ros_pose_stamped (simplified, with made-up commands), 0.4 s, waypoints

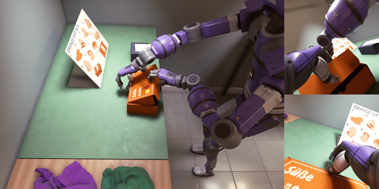R 673 -1 873, 2 26 -96, 100 -9 0, 20, tips 16 30 124, 21 66 126, 4 66 126, -12 66 121. L 504 -3 946, 49 -28 -82, -78 29 -56, 52, tips 15 -13 124, 21 -81 126, 4 -79 124, -13 -80 122. Base. Camera 565 798 1773, 0 -64 -77, -100 -8 6
right_pose: {position: {x: 0.6728, y: -0.0009, z: 0.8734}, orientation: {x: -0.732, y: -0.668, z: -0.098, w: 0.090}}
right_gripper: {position: 0.0203}
right_thumb: {thumb_x: 0.0158, thumb_y: 0.0304, thumb_z: 0.1238}
right_index: {index_x: 0.0210, index_y: 0.0657, index_z: 0.1259}
right_middle: {middle_x: 0.0043, middle_y: 0.0657, middle_z: 0.1256}
right_ring: {ring_x: -0.0122, ring_y: 0.0665, ring_z: 0.1213}
left_pose: {position: {x: 0.5038, y: -0.0027, z: 0.9460}, orientation: {x: -0.535, y: 0.791, z: -0.266, w: 0.132}}
left_gripper: {position: 0.0523}
left_thumb: {thumb_x: 0.0153, thumb_y: -0.0127, thumb_z: 0.1240}
left_index: {index_x: 0.0205, index_y: -0.0815, index_z: 0.1255}
left_middle: {middle_x: 0.0037, middle_y: -0.0786, middle_z: 0.1245}
left_ring: {ring_x: -0.0126, ring_y: -0.0796, ring_z: 0.1219}
base: {forward: 0.0000, left: 0.0000, turn_left: 0.000}

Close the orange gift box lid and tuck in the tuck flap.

right_pose: {position: {x: 0.6726, y: -0.0012, z: 0.8722}, orientation: {x: -0.732, y: -0.668, z: -0.099, w: 0.090}}
right_gripper: {position: 0.0248}
right_thumb: {thumb_x: 0.0139, thumb_y: 0.0256, thumb_z: 0.1247}
right_index: {index_x: 0.0210, index_y: 0.0662, index_z: 0.1255}
right_middle: {middle_x: 0.0043, middle_y: 0.0658, middle_z: 0.1256}
left_pose: {position: {x: 0.5162, y: -0.0024, z: 0.9371}, orientation: {x: -0.537, y: 0.790, z: -0.265, w: 0.133}}
left_gripper: {position: 0.0328}
left_thumb: {thumb_x: 0.0153, thumb_y: -0.0217, thumb_z: 0.1240}
left_index: {index_x: 0.0207, index_y: -0.0765, index_z: 0.1254}
left_middle: {middle_x: 0.0037, middle_y: -0.0771, middle_z: 0.1251}
left_ring: {ring_x: -0.0126, ring_y: -0.0756, ring_z: 0.1219}
base: {forward: 0.0001, left: 0.0001, turn_left: 0.000}
